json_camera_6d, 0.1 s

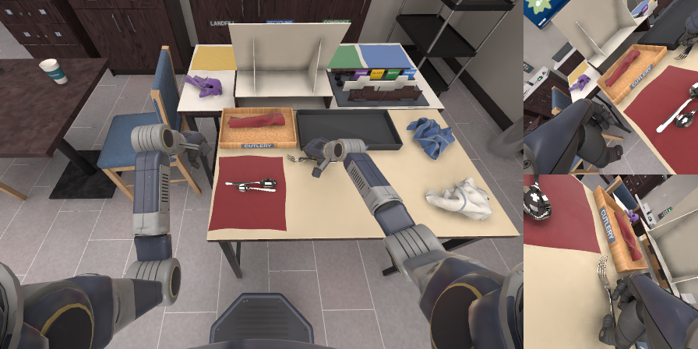R 206 -53 880, 20 38 90, -65 -64 42, 16, tips 17 25 107, 17 68 107, 6 44 75, -10 40 66, -21 39 59. L -199 -51 729, 0 56 83, -20 81 -55, 37, tips 15 -21 125, 21 -73 125, 4 -73 125, -13 -73 122, -27 -76 109. Base. Head 0 56. Camera 706, 0 -56 -83
{"right": {"position": [0.206, -0.053, 0.880], "rotation": [-0.735, 0.668, -0.120, -0.648, -0.639, 0.415], "gripper": 0.016, "thumb": [0.017, 0.025, 0.107], "index": [0.017, 0.068, 0.107], "middle": [0.006, 0.044, 0.075], "ring": [-0.010, 0.040, 0.066], "little": [-0.021, 0.039, 0.059]}, "left": {"position": [-0.199, -0.051, 0.729], "rotation": [0.980, 0.162, -0.114, -0.198, 0.814, -0.546], "gripper": 0.037, "thumb": [0.015, -0.021, 0.125], "index": [0.021, -0.073, 0.125], "middle": [0.004, -0.073, 0.125], "ring": [-0.013, -0.073, 0.122], "little": [-0.027, -0.076, 0.109]}, "base": [0.000, 0.000, 0.000], "head": [0.000, 0.979]}

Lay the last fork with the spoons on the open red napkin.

{"right": {"position": [0.204, -0.050, 0.879], "rotation": [-0.823, 0.557, -0.113, -0.542, -0.709, 0.451], "gripper": 0.011, "thumb": [0.017, 0.028, 0.106], "index": [0.017, 0.064, 0.106], "middle": [0.006, 0.044, 0.072], "ring": [-0.010, 0.040, 0.063], "little": [-0.021, 0.039, 0.056]}, "left": {"position": [-0.199, -0.051, 0.729], "rotation": [0.980, 0.162, -0.115, -0.198, 0.815, -0.545], "gripper": 0.037, "thumb": [0.015, -0.021, 0.125], "index": [0.021, -0.072, 0.125], "middle": [0.004, -0.073, 0.125], "ring": [-0.013, -0.074, 0.122], "little": [-0.027, -0.076, 0.109]}, "base": [0.000, 0.000, 0.000], "head": [-0.001, 0.979]}
